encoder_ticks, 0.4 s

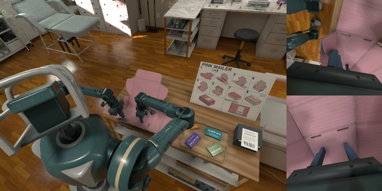R joints 80 23 -101 97 78 -77 -12, 421 -50 15, 0 0 -100, -100 1 0, 60. L joints 73 43 -91 122 75 -70 -9, 354 77 58, 2 -28 -96, 100 2 1, 0. Torso joints 426. Base. Camera -60 -378 897, 56 36 -74, 43 -89 -10
2954,2304,902,3155,2941,1175,1909,60,2880,2541,1016,3441,2903,1253,1940,0,426,0,0,2048

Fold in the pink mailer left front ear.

2946,2303,898,3146,2941,1181,1899,60,2879,2543,1017,3440,2905,1255,1936,0,426,0,0,2048
